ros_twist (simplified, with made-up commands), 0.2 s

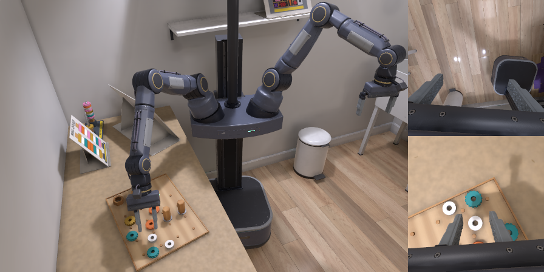R 656 -415 891, 50 5 -87, 10 -100 0, 44. L 388 498 1120, 0 0 -100, 0 -100 0, 110. Base. Camera 1331 -228 1730, -82 4 -57, 8 100 -5

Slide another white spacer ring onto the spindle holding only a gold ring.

right_twist: {linear: {x: -0.006, y: 0.023, z: -0.073}, angular: {x: 0.00, y: 0.00, z: 0.00}}
right_gripper: {position: 0.044}
left_twist: {linear: {x: 0.000, y: 0.000, z: 0.000}, angular: {x: 0.00, y: 0.00, z: 0.00}}
left_gripper: {position: 0.110}
cmd_vel: {linear: {x: 0.000, y: 0.000}, angular: {z: 0.00}}
